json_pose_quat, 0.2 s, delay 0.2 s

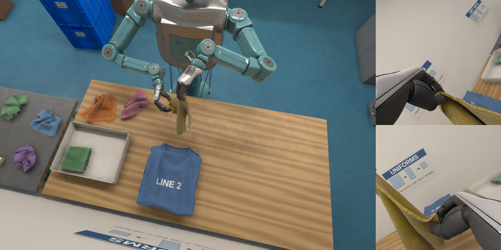R 500 -9 1020, 42 86 -29, 90 -44 -1, 11, tips 15 33 125, 21 59 125, 4 59 126. L 530 67 1207, 54 -6 -84, -78 36 -52, 0, tips 20 -42 123, 22 -56 125, 4 -50 123. Base. Camera 950 189 1982, -36 -9 -93, -21 98 -1
{"right": {"position": [0.500, -0.009, 1.020], "rotation": [0.316, -0.682, -0.422, -0.506], "gripper": 0.011, "thumb": [0.015, 0.033, 0.125], "index": [0.021, 0.059, 0.125], "middle": [0.004, 0.059, 0.126]}, "left": {"position": [0.530, 0.067, 1.207], "rotation": [0.215, -0.537, 0.796, -0.180], "gripper": 0.000, "thumb": [0.020, -0.042, 0.123], "index": [0.022, -0.056, 0.125], "middle": [0.004, -0.050, 0.123]}, "base": [0.000, 0.000, 0.000]}

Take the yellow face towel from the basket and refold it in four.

{"right": {"gripper": 0.020, "thumb": [0.016, 0.028, 0.125], "index": [0.021, 0.065, 0.125], "middle": [0.004, 0.065, 0.126]}, "left": {"thumb": [0.021, -0.079, 0.101], "index": [0.019, -0.029, 0.111], "middle": [0.005, -0.044, 0.118]}}
